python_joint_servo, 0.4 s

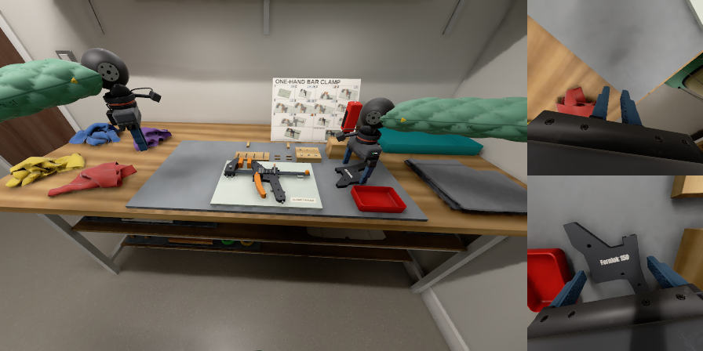R joints 115 58 -116 117 -81 80 -46, 682 -300 41, 0 0 -100, 98 20 0, 108. L joints 114 73 -99 119 -78 99 -14, 624 420 156, 0 0 -100, -87 -50 0, 21. Torso joints 483. Base. Head 3 39. Camera 146 6 434, 78 4 -63, 5 -100 0
right.servo_j([2.004, 1.016, -2.017, 2.044, -1.412, 1.403, -0.806])
right.gripper.move(0.108)
left.servo_j([1.983, 1.276, -1.724, 2.076, -1.358, 1.719, -0.240])
left.gripper.move(0.021)
torso.move(0.483)
base.move(0.000, 0.000, 0.000)
head.move(0.055, 0.672)

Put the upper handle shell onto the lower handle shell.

right.servo_j([1.997, 1.012, -2.034, 2.046, -1.423, 1.385, -0.803])
right.gripper.move(0.078)
